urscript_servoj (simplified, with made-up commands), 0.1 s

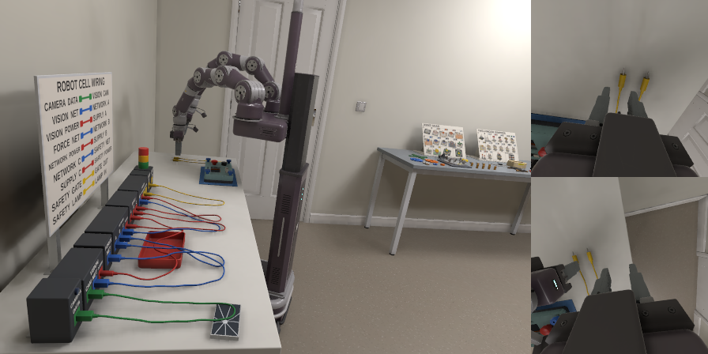R joints 1 41 32 72 12 23 -34, 556 -184 944, 20 8 -98, 39 -92 1, 35. L joints -28 70 14 57 0 39 51, 510 -46 855, 0 0 -100, 40 -92 0, 35. Torso joints 811. Base. Camera -373 1583 1322, 22 -93 -29, -96 -26 12
right: servoj([0.0242, 0.7220, 0.5559, 1.2608, 0.2057, 0.4068, -0.6018])
right: rq_move(160)
left: servoj([-0.4821, 1.2250, 0.2450, 1.0008, -0.0012, 0.6736, 0.8970])
left: rq_move(161)
set_torso([0.811])
set_base([0.000, 0.000, 0.0000])

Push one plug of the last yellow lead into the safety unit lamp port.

left: servoj([-0.4813, 1.2348, 0.2421, 0.9918, -0.0011, 0.6732, 0.8962])
set_base([0.000, 0.000, -0.0004])
